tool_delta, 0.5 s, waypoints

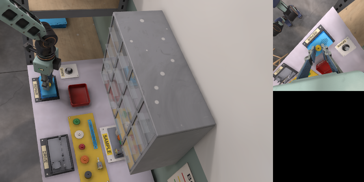R -144 1004 660, 0 100 0, 20 0 98, 23. Base. Camera 1059, 19 81 55, 97 -22 0

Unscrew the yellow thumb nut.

R499501500499499365477
